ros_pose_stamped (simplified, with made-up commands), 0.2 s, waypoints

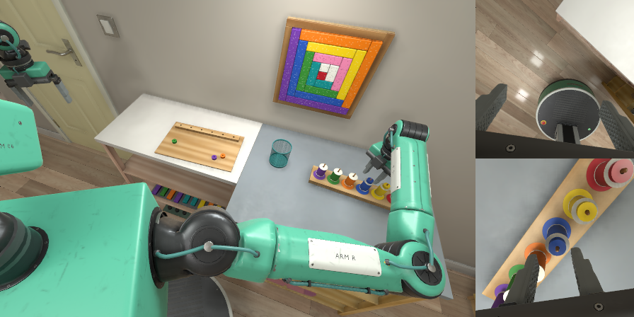R 279 -835 116, 1 -1 -100, -97 -25 0, 39. L 637 237 296, 0 0 -100, 0 -100 0, 110. Base. Camera -77 -271 753, 62 -13 -77, -17 -98 2
right_pose: {position: {x: 0.2791, y: -0.8350, z: 0.1164}, orientation: {x: 0.789, y: -0.614, z: 0.005, w: 0.001}}
right_gripper: {position: 0.0388}
left_pose: {position: {x: 0.6369, y: 0.2371, z: 0.2961}, orientation: {x: -1.000, y: 0.000, z: 0.001, w: 0.001}}
left_gripper: {position: 0.1100}
base: {forward: 0.0000, left: 0.0000, turn_left: 0.000}

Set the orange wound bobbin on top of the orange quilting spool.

right_pose: {position: {x: 0.2987, y: -0.7970, z: 0.1351}, orientation: {x: 0.789, y: -0.614, z: 0.005, w: 0.001}}
left_pose: {position: {x: 0.6370, y: 0.2376, z: 0.2959}, orientation: {x: -1.000, y: 0.000, z: 0.001, w: 0.000}}
